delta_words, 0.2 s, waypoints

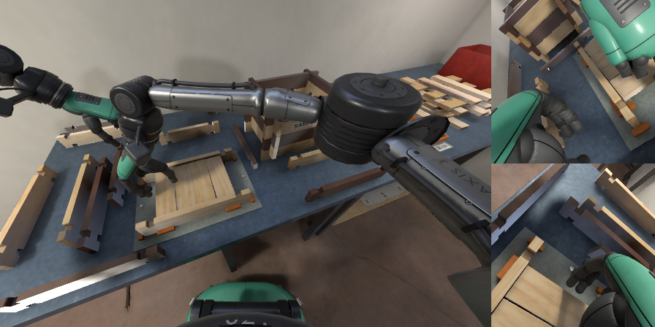R -214 350 227, 24 97 9, -91 26 -33, 53, tips 15 13 125, 24 81 125, 7 81 126, -10 40 66, -21 39 60. L -334 308 344, -1 100 0, -94 -1 -34, 28, tips 15 -25 125, 23 -68 125, 6 -68 125, -10 -40 67, -21 -39 60. Base. Head 0 41. Camera 421, 0 76 65, 100 0 0

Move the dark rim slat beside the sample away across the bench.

R right 2 up 7 near 1 cw 1 close 13t500508500i500492500m500491500r500500500l500500500 L right 0 tipaway 0 close 1t500500500i500500500m500500500r500500500l499500500 B500500500 E499500
